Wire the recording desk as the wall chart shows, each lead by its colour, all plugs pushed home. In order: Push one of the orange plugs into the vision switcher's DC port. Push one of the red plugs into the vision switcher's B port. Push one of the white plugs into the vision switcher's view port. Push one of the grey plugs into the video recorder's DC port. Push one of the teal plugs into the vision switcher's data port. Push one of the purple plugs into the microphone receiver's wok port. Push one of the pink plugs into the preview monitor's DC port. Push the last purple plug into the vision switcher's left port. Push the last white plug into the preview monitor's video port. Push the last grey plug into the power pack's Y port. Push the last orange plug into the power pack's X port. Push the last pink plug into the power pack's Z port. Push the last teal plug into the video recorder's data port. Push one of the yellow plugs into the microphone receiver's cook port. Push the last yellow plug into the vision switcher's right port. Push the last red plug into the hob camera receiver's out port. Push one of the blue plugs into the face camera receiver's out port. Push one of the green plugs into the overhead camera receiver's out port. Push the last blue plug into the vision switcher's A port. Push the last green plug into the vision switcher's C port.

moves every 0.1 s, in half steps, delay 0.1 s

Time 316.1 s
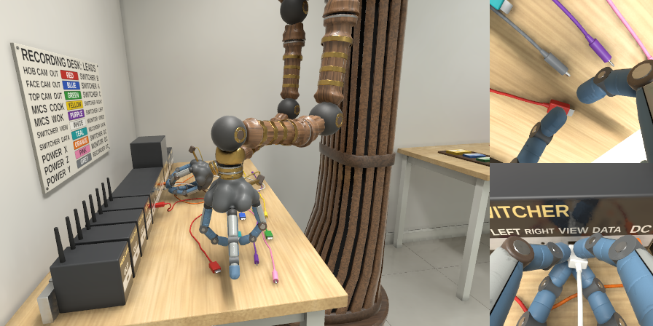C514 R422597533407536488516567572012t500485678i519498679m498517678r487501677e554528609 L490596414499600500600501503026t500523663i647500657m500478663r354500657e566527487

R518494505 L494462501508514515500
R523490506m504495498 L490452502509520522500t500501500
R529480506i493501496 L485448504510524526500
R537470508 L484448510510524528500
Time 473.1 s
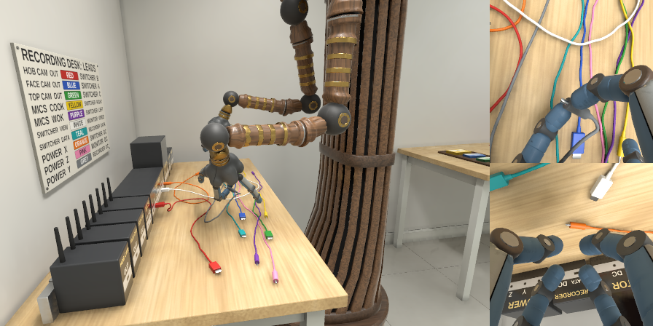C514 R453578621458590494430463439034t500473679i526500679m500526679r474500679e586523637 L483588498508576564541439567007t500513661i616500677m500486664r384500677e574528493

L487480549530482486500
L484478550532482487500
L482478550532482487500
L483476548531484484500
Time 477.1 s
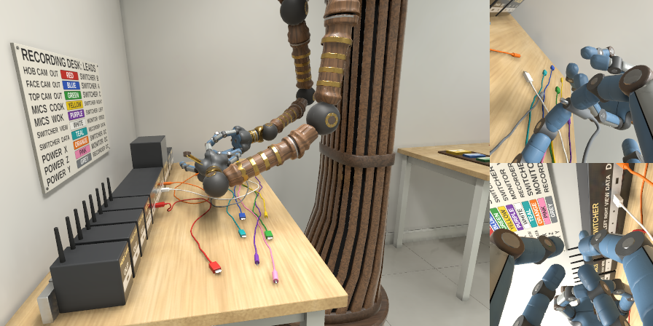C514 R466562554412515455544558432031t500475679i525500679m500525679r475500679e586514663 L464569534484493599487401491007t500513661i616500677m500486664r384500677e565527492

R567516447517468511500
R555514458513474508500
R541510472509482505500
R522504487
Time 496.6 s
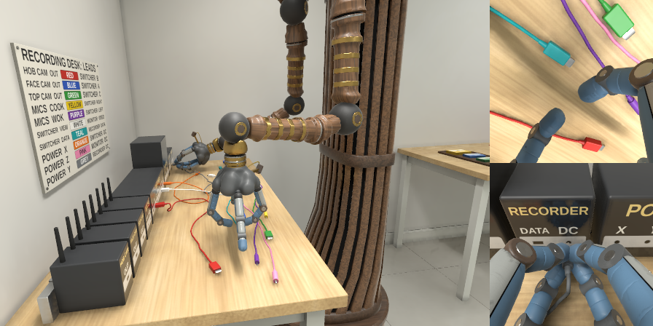C514 R408597633408536488516566573006t500486678i509498679m500512679r481500678e566525642 L492597441500600500599500510028t500524663i646500658m500476662r357500660e583528492

hold
hold
R502502498
R500504498502500502500
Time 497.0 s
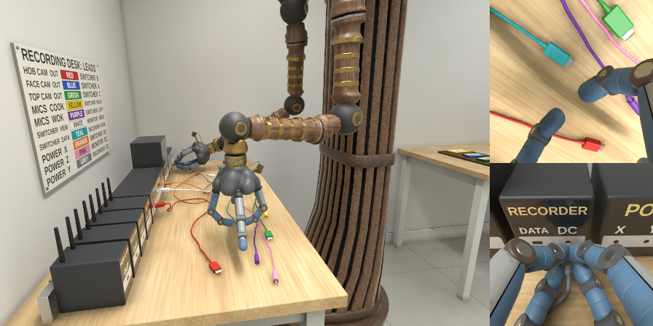C514 R408597633408536488516566573006t500486678i509498679m500512679r481500678e566525641 L492596441500600500599500510028t500524663i646500658m500476662r357500660e583528492

R496504499
R494504499
R496506497
R498504500500500498500
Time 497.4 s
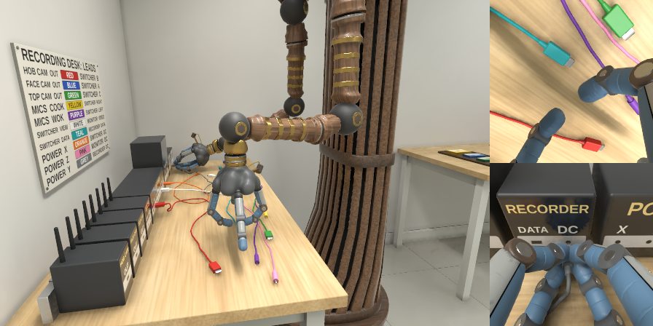C514 R407598633407535488515566574006t500486678i509498679m500512679r481500678e565526636 L492596441500600500599500510028t500524663i646500658m500476662r357500660e583528492

R500504500501500494500e494496525
R500502500501500494500t499507496r510500495e492492539
R496498499501500496500t499507496i490502494m500485491
R496498499501500496500t499508496e493500503
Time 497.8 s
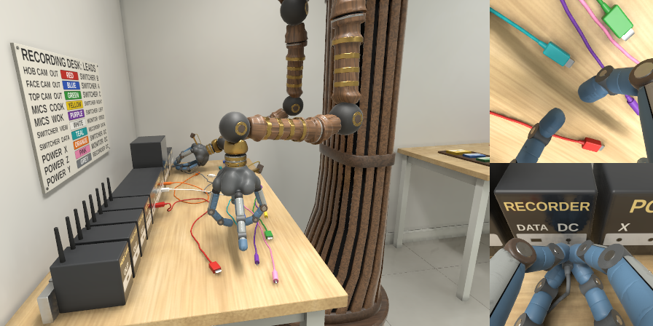C514 R406599633409539488518565574006t500486678i509498678m500512679r481500678e564525642 L492596441500600500599500510028t500524663i646500658m500476662r357500660e583528492

R498498498501502496500t499507496i491502495e497502491
Rt499508496i489502494m499484491r512500494e495502491
R498498498500500500500t499509495i488502493m499483490r513500493e497502495
Rt499510495e497502495
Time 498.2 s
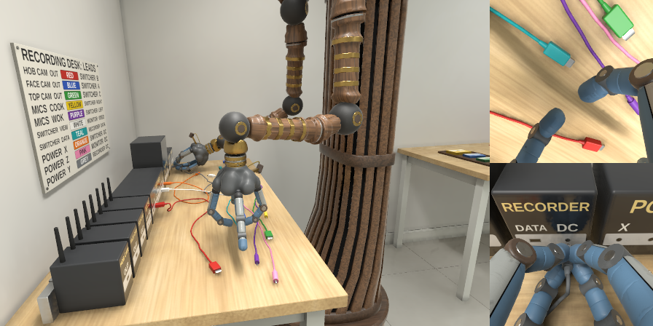C514 R406599633409540489519564574006t500486678i508498678m500512679r481500678e564525641 L492596441500600500599500510028t500524663i646500658m500476662r357500660e583528492

R498498500t499510495r514500493
Rt499509495
Rt499510494i487501492m500482489
R496496497t499514491i481501487m500475484r521500488
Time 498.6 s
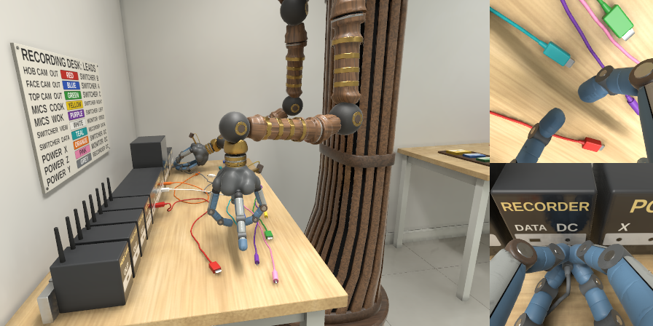C514 R406599633409540488519564574005t500487678i508498678m500512679r481500678e564525641 L492596441500600500599500510028t500524663i646500658m500476662r357500660e583528492

R492496497t499515491i480501487m500474483r522500487
R490496497t499515491
R488496496t499514491
R486498496t498514491m499475483
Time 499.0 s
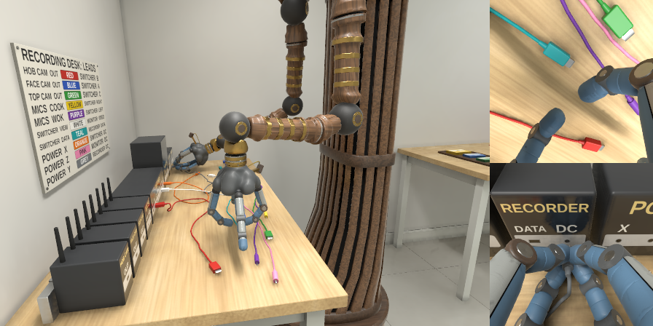C514 R406599633409541488519564574005t500487678i508498678m500511679r482500677e563525640 L493596441500600500599500510028t500524663i646500658m500476662r357500660e583528492

R483498493t498514491r520499488
R481498493t500514492i478502485m499476484r521499488
R479498491
hold
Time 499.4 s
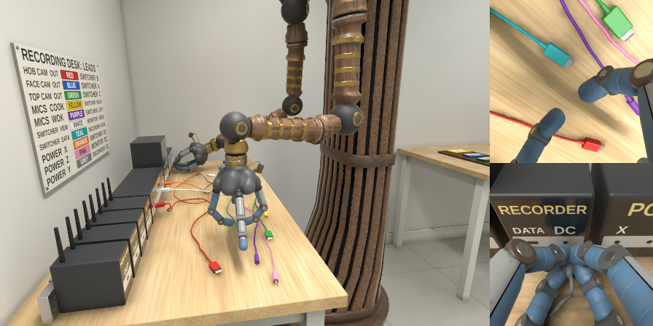C514 R405599633409541488519564574004t500488677i508499677m501512679r482501677e562525640 L493596441500600500599500510028t500524663i646500658m500476662r357500660e583528492

hold
R481500493
hold
R481500491
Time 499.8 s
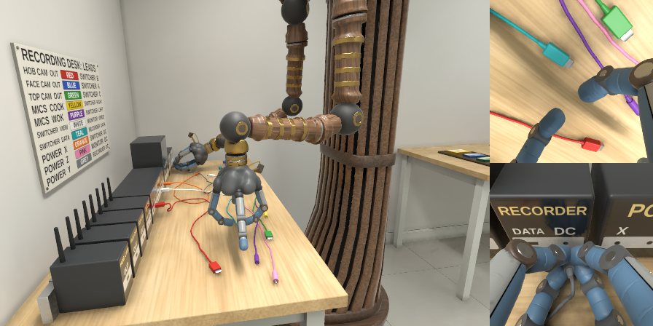C514 R405599633409541488519564574004t500488677i508500678m502512679r482502676e562525640 L493596441500600500599500510028t500524663i646500658m500476662r357500660e583528492

hold
hold
hold
hold
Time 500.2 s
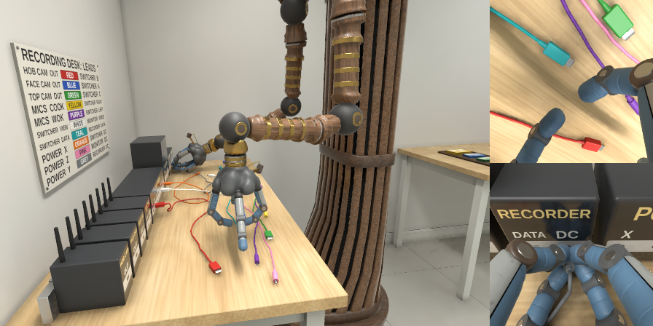C514 R403599632410541488519564574003t500488678i509498678m504511678r482504676e561526638 L492597441500600500599500510028t500524663i646500658m500476662r357500660e583528492

R501492496t500513492i479502486m496478486r519496490
R509490497t500512493i480502488m496480488r517497492
R518482501t500511493i482502488m496481488r516497492
R528474504t500510494i483502489m496482489r515497492
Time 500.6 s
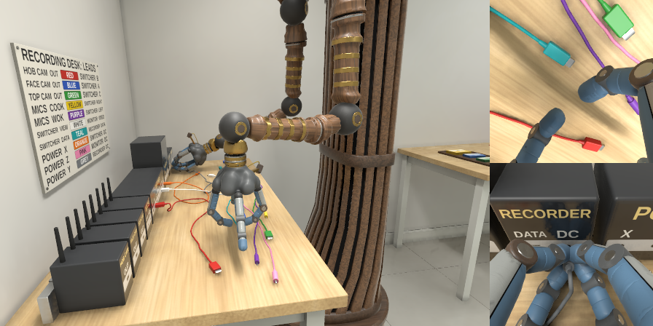C514 R404599632409541488519564574004t500487678i509498678m504511679r482503677e562526638 L492596441500600500599500510028t500524663i646500658m500476662r357500660e583528492

R530474504i484502490m496482490r515498492e533496507
R518484501t500509495r514498493
Rm497483490
Ri485502491m497484490
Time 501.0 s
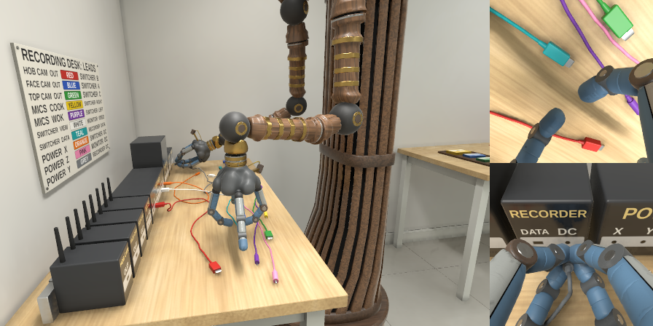C514 R409595633409540489519564574005t500487678i509498678m503511679r481502678e568525638 L493596441500600500599500510028t500524663i646500658m500476662r357500660e583528492

hold
hold
Rt500509495i486502491m497485491r513498493
R506496501t500506497i489502494m497488494r509498496 L502498500500502502500t500503500m500498500
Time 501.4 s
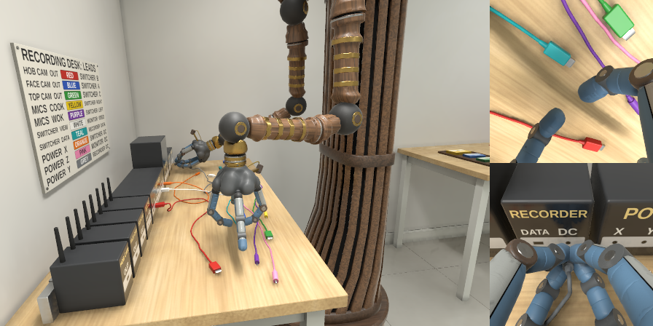C514 R408595633409540489519564574005t500487678i509498678m503511679r481502678e568525639 L492596441500600500599500510028t500524663i646500658m500476662r357500660e583528492

R512488502 L495494505497508506500e511500494
R520476503t500506496i489503494m497488493r510498495 L486488512494512511500t500502500
R530464502t500507496 L479482519493518517500
R533462493500498502500i488503493m497487492r511499494 L478476523493522519500
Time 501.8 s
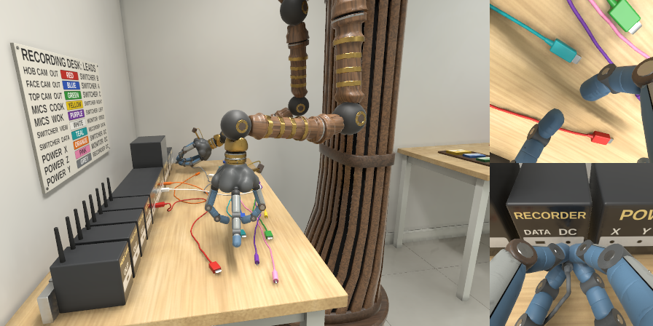C514 R412590633409540489519564574005t500487678i508497678m503511679r481501678e574525637 L489594443493600497600508501033t500526663i646500658m500474663r357500660e588528491

R528470462499494508500t500508495i487503492m497486491r513499493 L476472527493526521500
R521482426498490512500t500509495i486503491m497484491r515499492 L475470531491526523500
R518490406498490516500 L473466532491524523500
R519496400497490518500 L475464533493524521500
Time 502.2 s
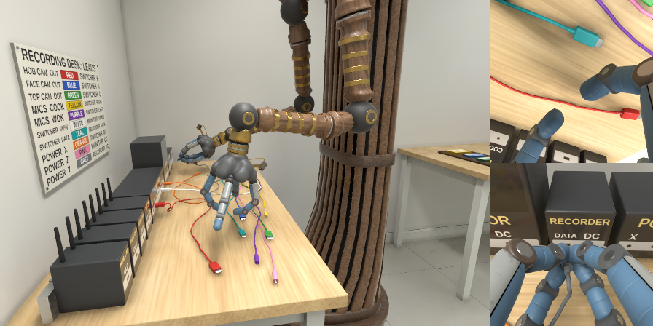C514 R417586622408535484512566574004t500487678i508497678m503511679r481501678e579524640 L484589449478597493596521484033t500526663i646500658m500474663r357500660e595527491

R525496399495490518500 L479462533493524521500
R533494402495490519500 L481460534493524521500
R540492405493494521500r514499493e487496520 L486468528495518518500
R546490408491500521500e498504490 L491478521498512512500
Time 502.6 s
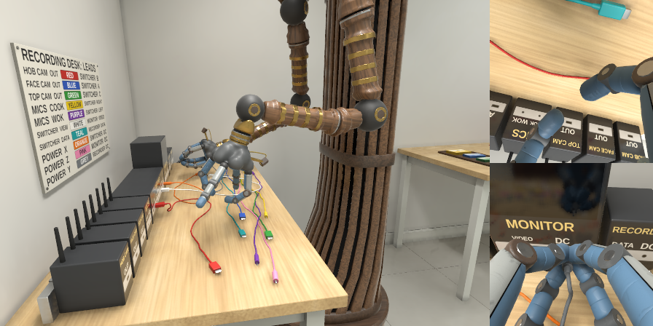C514 R422585601405521477498569573004t500487678i508497678m503511679r481501678e576522649 L478580456463593493588533466033t500526663i646500658m500474663r357500660e603525491

R547486414485510518500e505510464 L497488510499506508500
R546488422482520511500e510512447
R539494429484528502500e514514435
R532502432487530492500
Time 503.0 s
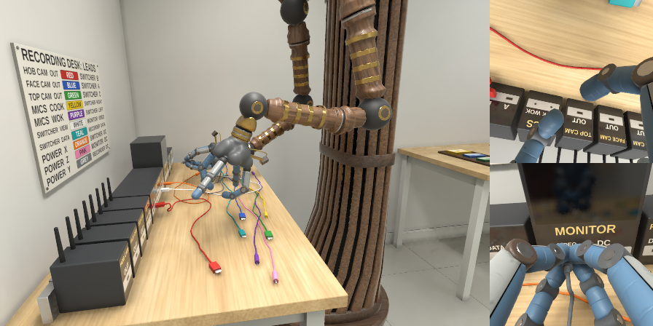C514 R433582581401509488500577564004t500487678i508497678m503511679r481501678e578524639 L477578458458591494585536462033t500526663i646500658m500474663r357500660e606525491

R531508426490524482500
R533510416494518475500
R534510410500506472500
R538510409504496472500
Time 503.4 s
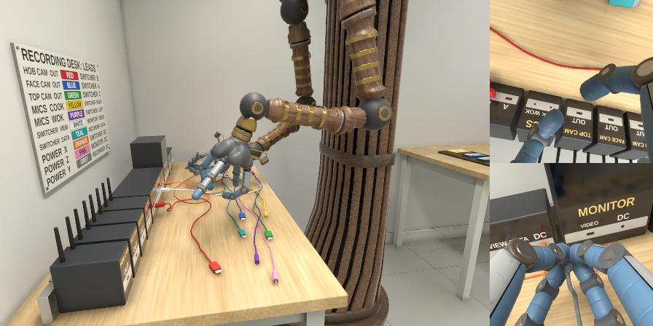C514 R439585566403523500518578559004t500487678i508497678m503511679r481501678e579526630 L477578458458591494585537462033t500526663i646500658m500474663r357500660e606525491

R542506409506488475500t500509495
R548504410507482477500
R553504413509478479500
R557502415511474481500
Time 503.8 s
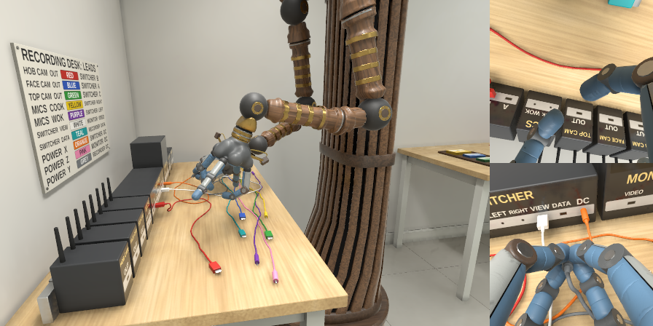C514 R449587546409540493526571566004t500487678i508497678m503511679r481501678e578526627 L477578458458591494585537462033t500526663i646500658m500474663r357500660e606525491

R560502422511472483500
R564500425508470485500
R567498427508470487500
R567500431508470489500
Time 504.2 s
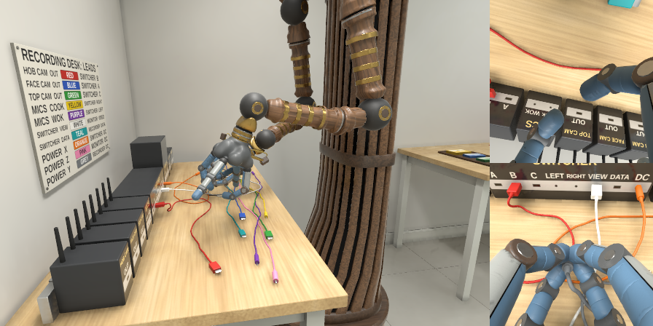C514 R463588528417552478519562576005t500487678i509498678m503511679r481501678e577526627 L477578458458591494585537462033t500526663i646500658m500474663r357500660e606525491

R556510448505474491500
R540522465503482494500
R518534485
R507540495500496498500
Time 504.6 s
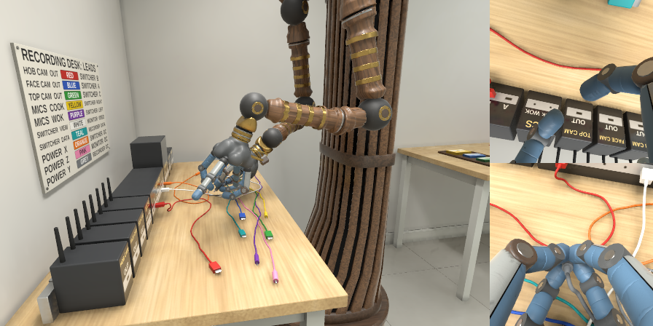C514 R474592517424557468509558581005t500487678i509498678m503511679r481501678e577526628 L477578458458591494585537462033t500526663i646500658m500474663r357500660e606525491

R502538502
R502532502500500500500
R502524502
R502518502t500507496i490502494m498489493r510499494
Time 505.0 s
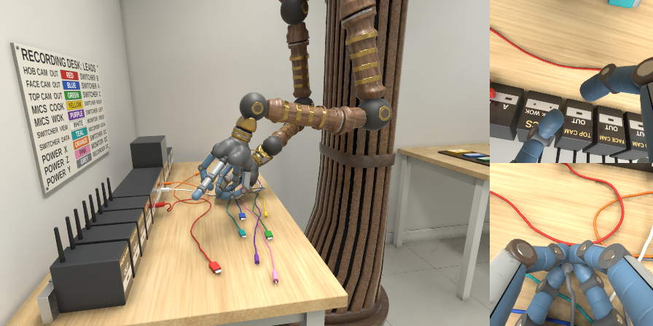C514 R474600517425557468509558581005t500487678i509497678m503511679r481501678e575527626 L477578458458591494585536462033t500526663i646500658m500474663r357500660e606525491

Rt500502499i497500498m499497498r503500499
Rt500499500i501500500m500501500r499500500
Rt500498500i501500500m500501500r499500500
Ri502500500m500501500r498500500
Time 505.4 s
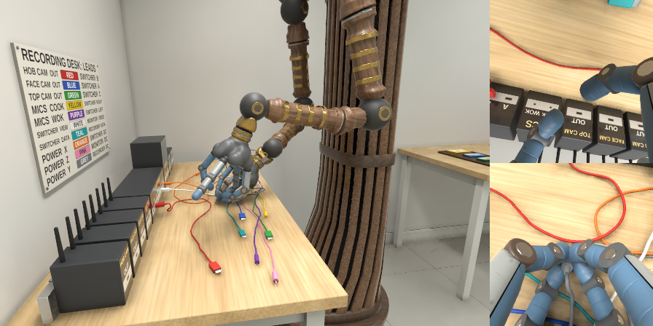C514 R474602517425557468509558581009t500485679i510497678m503513680r479501679e575527626 L477578458458591494585537462033t500526663i646500658m500474663r357500660e606525491

Rt500498500i502500500m500502500r498500500
Rt500495500i508501500m499507500r494500500
Rt500489500i515502500m498514499r489499500
Rt500485500i520502500m498518499r485499500
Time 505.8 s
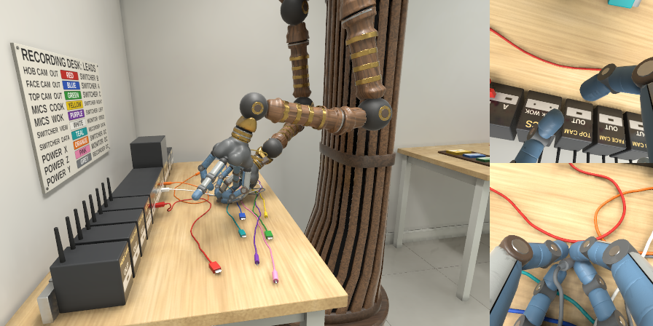C514 R474602517425558468509558581017t500481679i515498678m502517679r475501679e575527626 L477578458458591494585537462033t500526663i646500658m500474663r357500660e606525491

Rt500485500i519502501m498518500r480499500
Rt500490500i513501501r480500501
Rr480500502
Rm500504500r481501503
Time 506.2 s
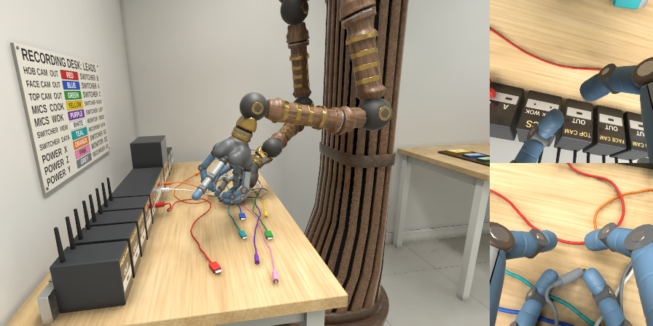C514 R473601517425557468509558581051t500464679i535500679m500535679r464499676e575527626 L477578458458591494585537462033t500526663i646500658m500474663r357500660e606525491

hold
Rr484503504
hold
Rm499502501r484504504
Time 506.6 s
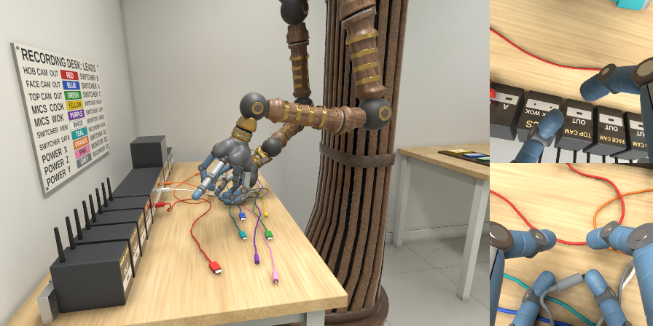C514 R473601517425558467509558581054t500463679i536500679m500537678r460498677e575527626 L477578458458591494585536462033t500526663i646500658m500474663r357500660e606525491

Rr484504504
hold
R506506501r484504504
R506504501r484504504
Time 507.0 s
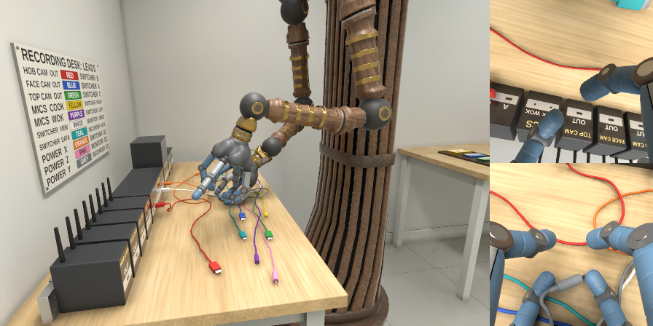C514 R473600517425558467510558581055t500463679i536500679m500538679r459499678e575527626 L477578458458591494585536462033t500526663i646500658m500474663r357500660e606525491

R506504499r484505504
R506504499m500499500r485505504
R506504499
R506502499
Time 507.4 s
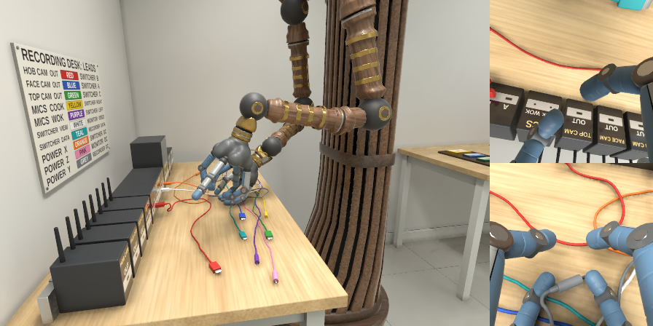C514 R473600517425558467510558581055t500463679i537500679m500538679r457500679e575527626 L477578458458591494585536462033t500526663i646500658m500474663r357500660e606525491

Rr486504503
R506502499r487504503
Rr488503503
R506502501r489503502
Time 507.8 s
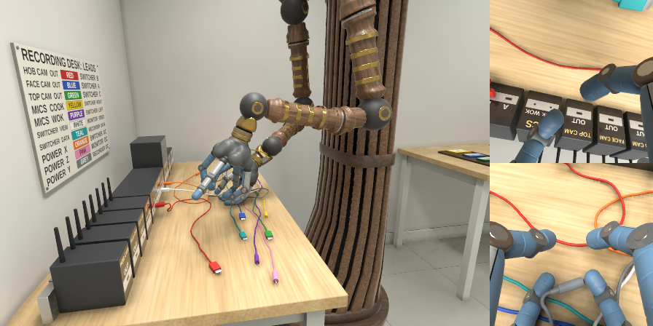C514 R474600516425558467509558581054t500463679i537500679m500537679r456501680e575527626 L477578458458591494585537462033t500526663i646500658m500474663r357500660e606525491

R506502501
R504500501r491502502
R504500501r492502501
hold
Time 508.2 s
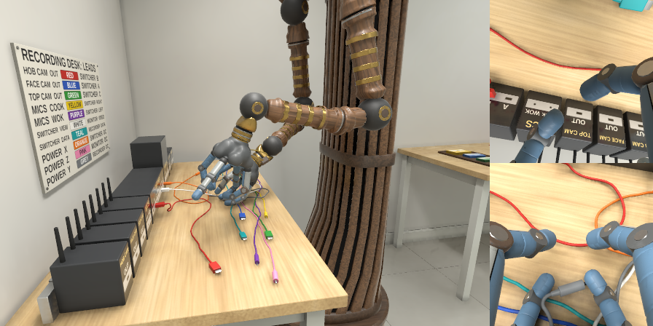C514 R474599516425558467509558581054t500463679i537500679m500537679r454501681e575527626 L477578458458591494585537462033t500526663i646500658m500474663r357500660e606525491

Rr494501501
R504502501r495501500
Rr496501500
Rr497500500
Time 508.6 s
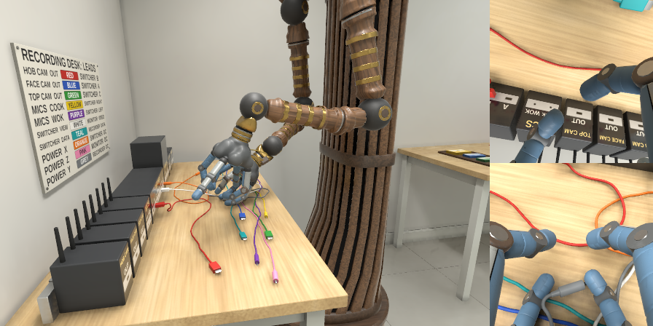C514 R474599516425558467509558581054t500463679i537500679m500537679r454501680e575527626 L477578458458591494585537462033t500526663i646500658m500474663r357500660e606525491

Rr499500501
Rr501500501
R504500501t500497500i503500500m500503500
R505494497r502500500
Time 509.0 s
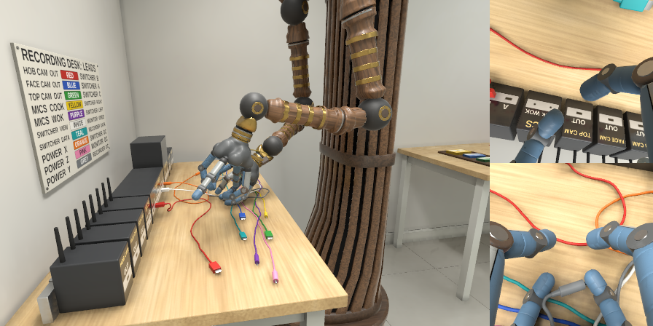C514 R474599516425558467509558581054t500463679i537500679m500537679r456501680e575527626 L477578458458591494585537462033t500526663i646500658m500474663r357500660e606525491

R505490493
R510486489r502500499
R514480488r503499499
R517472492
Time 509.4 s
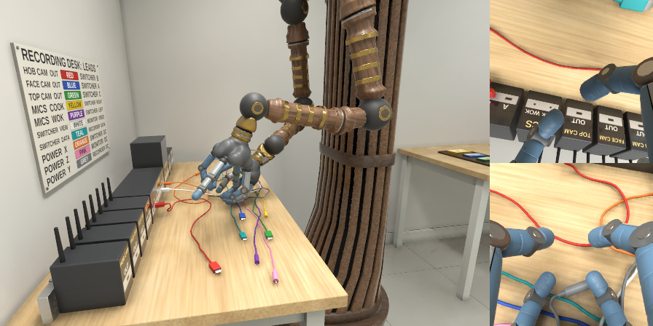C514 R476596514425557468509558581060t500460679i539500679m500540679r458501679e575527626 L477578458458591494585537462033t500526663i646500658m500474663r357500660e606525491

R519464495t500503500i497500500m500497500r505499500
R516452498t500503499i496500498m500495498r504500498
R514448502t500506498i491500497m500490497r509500497
R508466503t500501499i498500499m500498499r503500499
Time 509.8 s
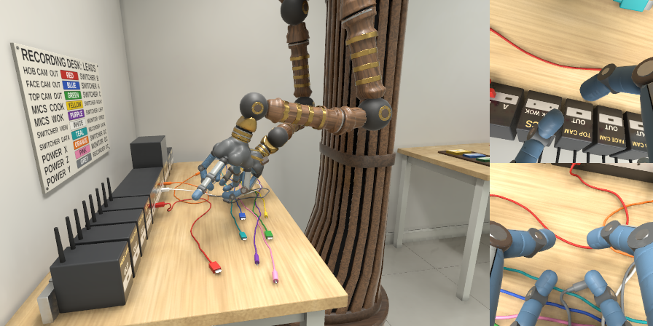C514 R479588513425558468509558581054t500463678i536500678m500536678r463500678e576526627 L477578458458591494585537462033t500526663i646500658m500474663r357500660e606525491

Rt500503499i495500499m500495499r506500499
Rt500498502i504500502m500504502r497500502
hold
Rt500498501
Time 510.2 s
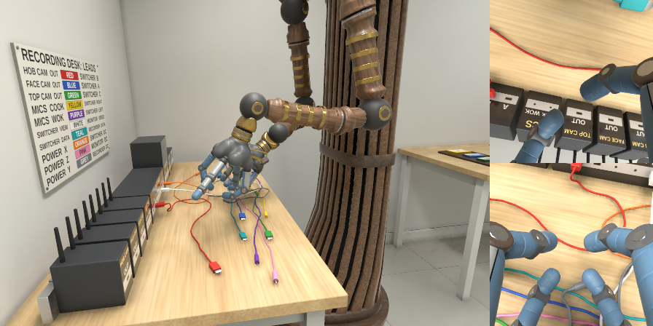C514 R480586513425558468509558581050t500464678i534500678m500534678r466500678e577526628 L477578458458591494585536462033t500526663i646500658m500474663r357500660e606525491

hold
R501498504
R501500504
R501500504
hold
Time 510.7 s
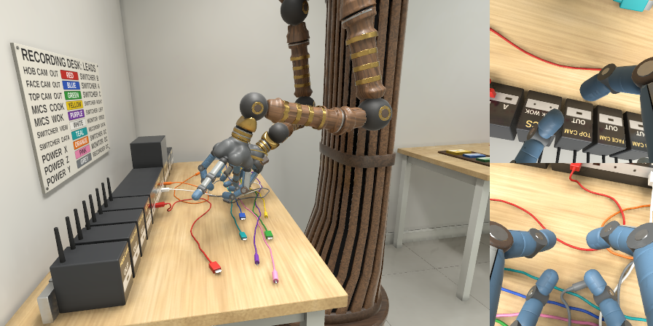C514 R480586513425557468509558581054t500463679i537500679m500536679r464500679e577526628 L477578458458591494585537462033t500526663i646500658m500474663r357500660e606525491

hold
R502498502498500500500i499500500m500499500r501500500 L501500504500502500500t500499500r497500497
R501496508492504501500t500506500i494500500m500494500r506500500 L498504512498508498500
R498492516486510502500t500511500i489500500m500489500r511500500 L495508521495516495500t500498498i499500501m500503498r498500498
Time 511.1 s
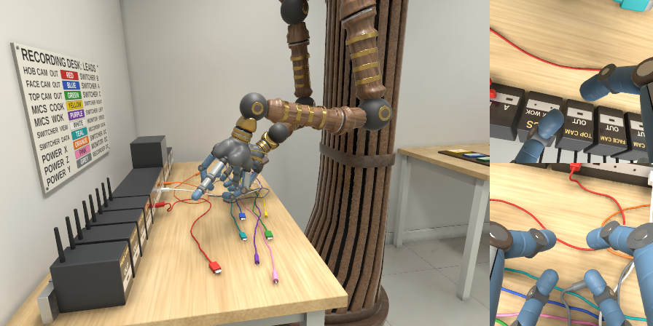C514 R480586513425557467510559580053t500463679i536500679m500536679r464500679e577526628 L477579458458591494585536461032t500526663i646500658m500474663r357500660e606525491

R497488522478516501500t500503499i496500498m500495498r505500498 L491512533493526493500t500498500i500500499m500502500r497500497
R494486523471518502500t500501500i498500500m500498500r502500500 L488514543493532491500t500499500i499500500m500501500
R494484525469518502500t500504500i496500500m500497500r503500500 L487514545491534491500t500497499i498500502m500504498r498500499
R496484528467516501500t500505499i495500499m500495499r505500499 L492516543491534493500t500499501i503500497m500501501r496500496
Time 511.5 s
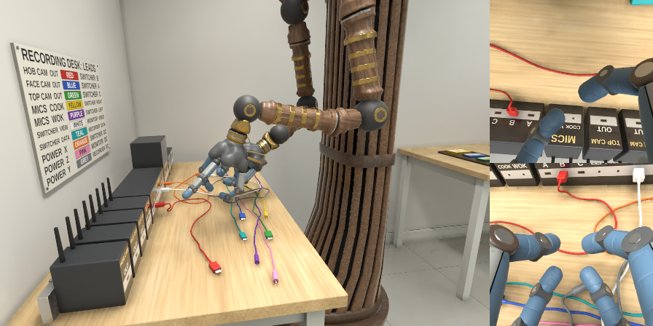C514 R478583518421551467518572567040t500470679i530500678m500529678r471500679e581525631 L474582465463593498577529443029t500524662i642500661m500476662r358500661e602525489

R498482528467514501500t500501500i499500500m500498500r502500500 L492514543493532493500t500499500i504500496m500501500r497500497
R500484528467514501500t500501500i499500500m500499500r501500500 L494514544493532491500t500497499i501500499m500504498r503500502
R498482526467514501500t500504499i494500498m500495498r506500498 L494512544493534493500t500499500i504500496m500501500r499500499
R498484524467512501500t500501500i499500500m500499500r501500500 L494512542493534493500t500498499i503500497m500503499r502500501
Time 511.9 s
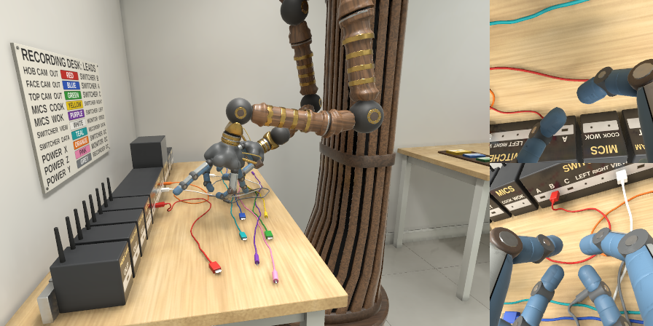C514 R477579524416541464525587542031t500475678i525500678m500525678r475500678e588523636 L472586476469595501558520421022t500521662i641500662m500480661r357500660e597526488

R498482524465510501500t500501499i497500499m500497499r503500499 L494514542493534493500t500500501i505500495m500499501r497500498
R500482526466508499500t500504498i494500497m500493497r507500497 L494512544493534493500t500501501i503500497m500499502
R502482525466506499500t500500501i501500500m501500500r500500501 L497510544493534493500i503500497r498500498
R502484525464506497500t500502500i498500499m500498499r503500499 L498510542493534493500i506500495m500499501
